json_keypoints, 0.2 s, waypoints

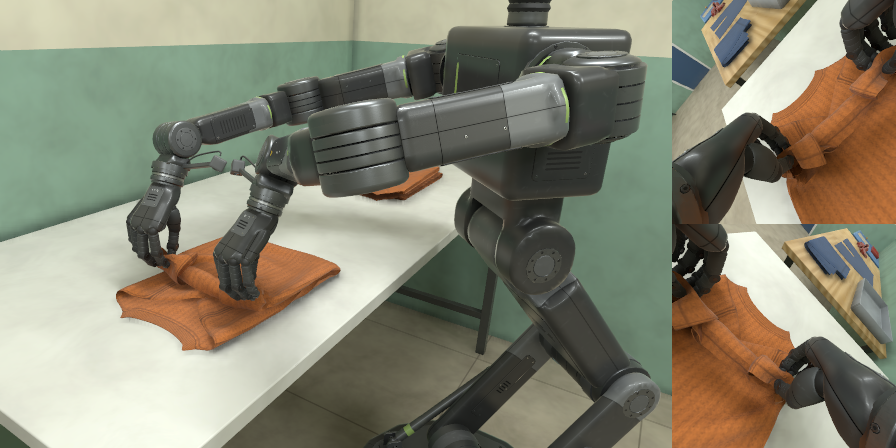R 600 -111 56, -9 -13 -99, 56 81 -15, 3, tips 17 40 122, 21 58 125, 4 58 124, -13 55 122, -27 57 109. L 462 25 57, -13 -9 -99, -80 -57 15, 2, tips 17 -40 123, 21 -58 126, 5 -57 125, -13 -52 122, -27 -54 109. Base. Camera 471 802 481, -19 -91 -37, -98 19 3
{"right": {"points": [610.6, -95.9, 174.5, 593.5, -120.6, 57.8, 606.6, -101.6, 54.2], "thumb": [16.8, 39.9, 122.1], "index": [20.9, 58.4, 124.5], "middle": [3.7, 58.0, 124.1], "ring": [-12.8, 54.7, 121.8], "little": [-27.2, 56.7, 109.4]}, "left": {"points": [477.0, 35.9, 175.3, 453.0, 18.8, 58.5, 470.9, 31.5, 55.1], "thumb": [16.6, -40.2, 123.2], "index": [21.1, -57.7, 125.6], "middle": [4.5, -57.1, 124.8], "ring": [-12.8, -51.8, 121.6], "little": [-27.5, -54.0, 109.1]}, "base": [0.0, 0.0, 0.000]}

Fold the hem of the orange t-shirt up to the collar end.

{"right": {"points": [613.8, -93.0, 162.0, 596.8, -117.5, 45.3, 608.0, -101.2, 42.0], "thumb": [16.6, 49.7, 118.2], "index": [20.4, 52.3, 122.2], "middle": [4.0, 56.4, 123.4], "ring": [-12.8, 54.5, 121.8], "little": [-27.1, 56.7, 109.4]}, "left": {"points": [480.1, 38.9, 162.1, 456.1, 21.2, 45.4, 472.2, 32.6, 42.1], "thumb": [17.2, -53.5, 118.1], "index": [19.9, -48.2, 122.4], "middle": [4.7, -52.8, 122.9], "ring": [-12.8, -51.5, 121.5], "little": [-27.4, -54.0, 109.1]}, "base": [-0.1, -0.2, 0.000]}
